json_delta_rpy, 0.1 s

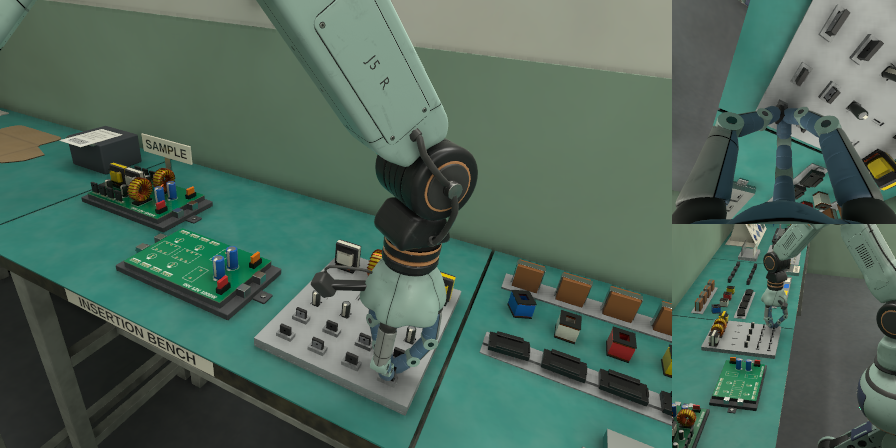R 375 -246 25, -1 0 -100, 100 0 -1, 2, tips 0 -13 146, 6 3 146, -6 4 146. Base. Camera -18 -348 432, 79 38 -48, 47 -88 6

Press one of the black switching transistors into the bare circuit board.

{"arm": {"position": {"x": 2.0, "y": 4.7, "z": 17.5}, "grip": 0.00}}
